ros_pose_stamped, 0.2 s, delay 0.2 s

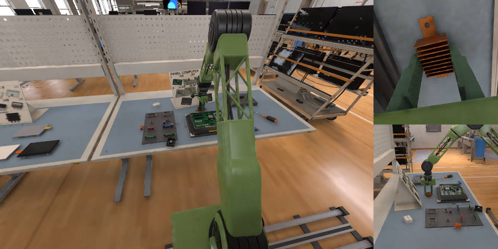R 873 -85 10, 0 0 -100, 99 15 0, 40. Base. Camera 23 181 618, 74 -12 -66, -16 -99 0
pose: {position: {x: 0.8735, y: -0.0854, z: 0.0098}, orientation: {x: -0.652, y: -0.759, z: 0.000, w: 0.001}}
gripper: {position: 0.0396}
base: {forward: 0.0000, left: 0.0000, turn_left: 0.000}

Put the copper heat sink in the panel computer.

pose: {position: {x: 0.8734, y: -0.0855, z: 0.0237}, orientation: {x: -0.651, y: -0.759, z: -0.001, w: 0.000}}
gripper: {position: 0.0014}
